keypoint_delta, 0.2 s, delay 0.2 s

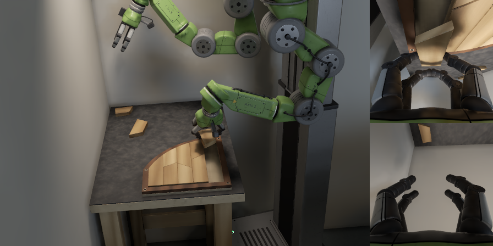R -296 581 1726, -52 85 -3, 4 0 -100, 60, tips 18 -38 147, 18 38 147, -18 38 147, -18 -38 147. L 25 836 1430, -12 84 53, -98 -1 -20, 42, tips 19 28 146, 18 -30 146, -18 -5 139, -18 5 140. Base. Camera 910, -3 49 87, 100 6 0

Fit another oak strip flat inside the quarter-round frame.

R500500499499500505500500496t500500500i500500500m500500500r500500500 L503509488535502512508501491t500466486i500547477m500519489r500480488 B500500500
